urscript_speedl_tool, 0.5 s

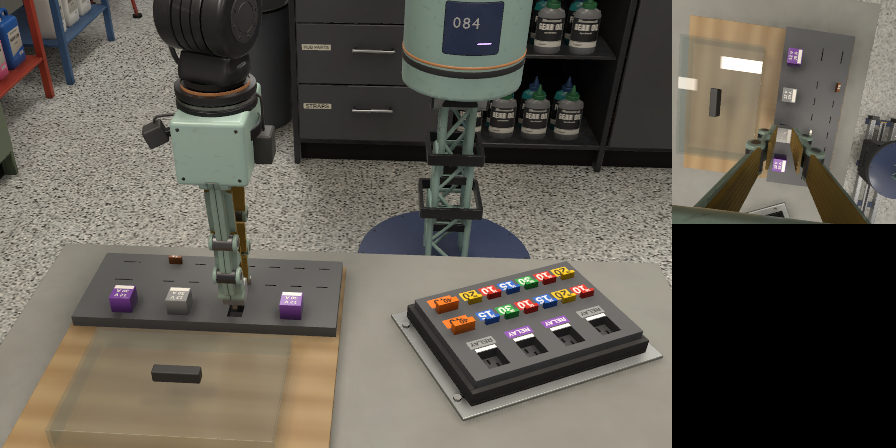R -134 573 758, 0 100 -1, 7 1 100, 27. Base. Camera 659, 0 55 84, 100 0 0

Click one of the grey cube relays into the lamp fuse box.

speedl(in_tool([-0.195, -0.006, -0.063, -0.01, -0.01, -0.11]), a=5)
rq_move(255)
set_base([0.000, 0.000, 0.000])
